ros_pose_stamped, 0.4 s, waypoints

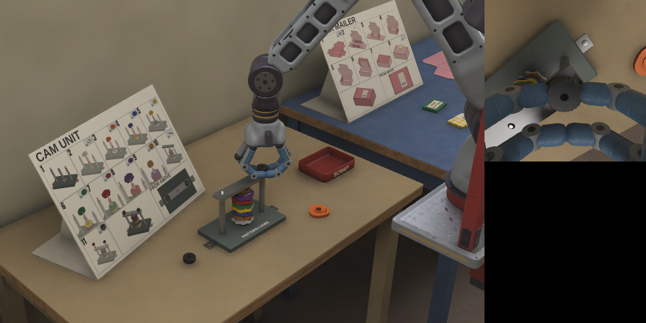R 673 321 903, 0 0 -100, -59 -81 0, 21, tips 18 -19 130, 18 18 130, -18 7 125, -18 -6 125. Base. Camera -291 1374 1746, 61 -62 -49, -71 -70 1
pose: {position: {x: 0.6731, y: 0.3207, z: 0.9031}, orientation: {x: -0.951, y: 0.309, z: 0.002, w: 0.000}}
gripper: {position: 0.0213}
thumb: {thumb_x: 0.0184, thumb_y: -0.0188, thumb_z: 0.1300}
index: {index_x: 0.0184, index_y: 0.0185, index_z: 0.1302}
middle: {middle_x: -0.0184, middle_y: 0.0068, middle_z: 0.1254}
ring: {ring_x: -0.0184, ring_y: -0.0063, ring_z: 0.1252}
base: {forward: 0.0000, left: 0.0000, turn_left: 0.000}

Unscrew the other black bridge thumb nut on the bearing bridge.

pose: {position: {x: 0.6702, y: 0.3046, z: 0.9036}, orientation: {x: -0.989, y: -0.151, z: 0.001, w: 0.000}}
gripper: {position: 0.0067}
thumb: {thumb_x: 0.0184, thumb_y: -0.0091, thumb_z: 0.1260}
index: {index_x: 0.0184, index_y: 0.0005, index_z: 0.1212}
middle: {middle_x: -0.0184, middle_y: 0.0017, middle_z: 0.1234}
ring: {ring_x: -0.0184, ring_y: -0.0020, ring_z: 0.1235}
base: {forward: 0.0000, left: -0.0003, turn_left: 0.000}
